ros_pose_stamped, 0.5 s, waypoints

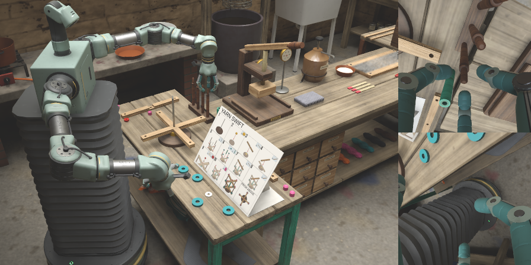R 441 -391 937, 5 56 -83, -50 -70 -51, 102, tips 0 -85 146, 20 12 147, -60 34 147. L 625 328 962, 0 0 -100, 13 99 0, 36, tips 0 26 147, 23 -13 146, -22 -13 146. Base. Camera 554 -1548 1959, 1 83 -56, 100 -2 -1
right_pose: {position: {x: 0.4405, y: -0.3906, z: 0.9374}, orientation: {x: -0.922, y: 0.254, z: 0.053, w: 0.289}}
right_gripper: {position: 0.1021}
right_thumb: {thumb_x: 0.0000, thumb_y: -0.0852, thumb_z: 0.1458}
right_index: {index_x: 0.0199, index_y: 0.0116, index_z: 0.1466}
right_middle: {middle_x: -0.0599, middle_y: 0.0341, middle_z: 0.1470}
left_pose: {position: {x: 0.6252, y: 0.3282, z: 0.9624}, orientation: {x: -0.063, y: -0.998, z: -0.001, w: 0.000}}
left_gripper: {position: 0.0360}
left_thumb: {thumb_x: 0.0000, thumb_y: 0.0258, thumb_z: 0.1466}
left_index: {index_x: 0.0226, index_y: -0.0134, index_z: 0.1462}
left_middle: {middle_x: -0.0225, middle_y: -0.0129, middle_z: 0.1463}
base: {forward: 0.0000, left: 0.0000, turn_left: 0.000}

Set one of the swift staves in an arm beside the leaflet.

right_pose: {position: {x: 0.4406, y: -0.3905, z: 0.9374}, orientation: {x: -0.922, y: 0.254, z: 0.053, w: 0.289}}
right_gripper: {position: 0.1019}
right_thumb: {thumb_x: 0.0000, thumb_y: -0.0849, thumb_z: 0.1461}
right_index: {index_x: 0.0199, index_y: 0.0120, index_z: 0.1468}
right_middle: {middle_x: -0.0599, middle_y: 0.0342, middle_z: 0.1469}
left_pose: {position: {x: 0.6248, y: 0.3283, z: 0.9031}, orientation: {x: -0.063, y: -0.998, z: -0.001, w: 0.001}}
left_thumb: {thumb_x: 0.0000, thumb_y: 0.0261, thumb_z: 0.1466}
left_index: {index_x: 0.0225, index_y: -0.0134, index_z: 0.1462}
left_middle: {middle_x: -0.0223, middle_y: -0.0129, middle_z: 0.1463}
